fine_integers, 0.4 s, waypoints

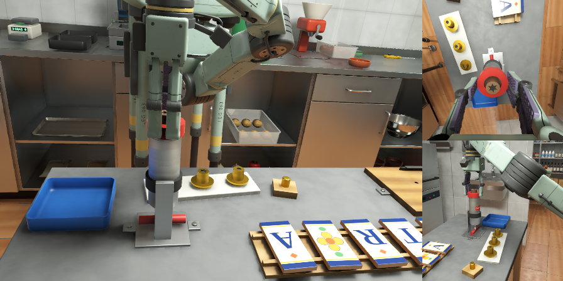R 723 -193 206, 1 0 -100, 96 -29 1, 56. Camera 1185 -294 386, -85 33 -41, 32 94 9
72273,-19270,20620,25156,18743,61,5644

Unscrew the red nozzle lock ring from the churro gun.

72273,-19262,20520,20184,24024,70,4756
